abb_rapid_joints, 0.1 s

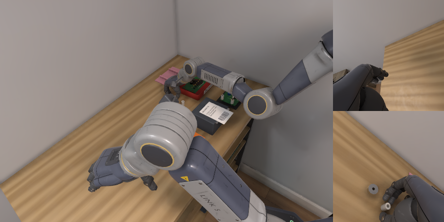R joints 1 38 41 55 -17 -49 -11, 611 -404 19, 0 1 -100, 91 -42 0, 23, tips 15 28 124, 24 65 125, 7 66 126, -10 40 66, -21 39 59. L joints -4 42 -3 99 -2 -104 6, 553 154 277, 0 0 -100, -100 0 0, 96, tips 15 12 123, 21 -106 124, 4 -106 125, -13 -107 122, -28 -104 102. Torso joints 698. Base. Camera 377 324 697, 25 -66 -71, -96 -27 -9
T_ROB_R: MoveAbsJ [0.6,37.9,41.2,55.1,-16.9,-49.4,-11.1], vmax, fine, tool0;
T_ROB_R: g_MoveTo 22.6;
T_ROB_R: Set_thumb [14.8,28.0,124.3];
T_ROB_R: Set_index [23.8,65.4,125.1];
T_ROB_R: Set_middle [6.5,65.7,125.6];
T_ROB_R: Set_ring [-9.8,40.3,65.9];
T_ROB_R: Set_little [-21.0,39.2,59.5];
T_ROB_L: MoveAbsJ [-3.9,41.6,-3.4,99.2,-2.1,-103.9,6.0], vmax, fine, tool0;
T_ROB_L: g_MoveTo 96.0;
T_ROB_L: Set_thumb [15.0,12.0,123.1];
T_ROB_L: Set_index [21.1,-105.7,124.2];
T_ROB_L: Set_middle [4.0,-106.2,125.3];
T_ROB_L: Set_ring [-12.6,-106.9,121.5];
T_ROB_L: Set_little [-28.2,-104.4,102.2];
Set_torso [697.5];
Set_base [0.0,0.0,0.0];

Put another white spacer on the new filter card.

T_ROB_R: g_MoveTo 12.4;
T_ROB_R: Set_thumb [14.8,32.8,124.3];
T_ROB_R: Set_index [23.8,61.6,125.1];
T_ROB_R: Set_middle [6.5,60.0,125.5];
T_ROB_R: Set_ring [-9.9,40.2,65.6];
T_ROB_R: Set_little [-21.5,39.2,58.9];
